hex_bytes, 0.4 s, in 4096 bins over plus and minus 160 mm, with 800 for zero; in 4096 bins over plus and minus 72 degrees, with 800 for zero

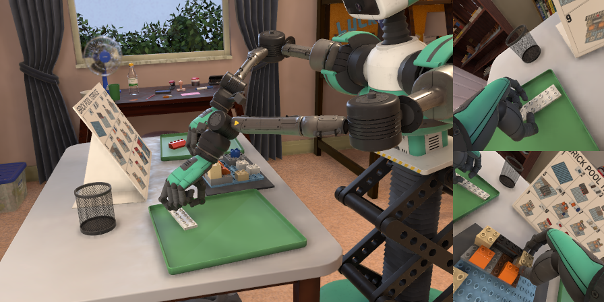R -82 387 1195, -1 100 -2, -94 -1 -34, 25, tips 15 26 124, 23 66 125, 6 65 125, -10 43 56, -22 42 51. L -117 432 909, 0 100 0, 91 0 41, 14, tips 17 -26 106, 17 -68 108, 6 -43 74, -10 -40 66, -21 -39 59. Base. Camera 459, -1 30 95, 100 4 0

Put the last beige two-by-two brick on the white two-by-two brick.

80580C759800800800DC57D35FF8D882190985A808901866800800800800800800805804803800800800DB4800800800800800800800800800800800800800800800800800800
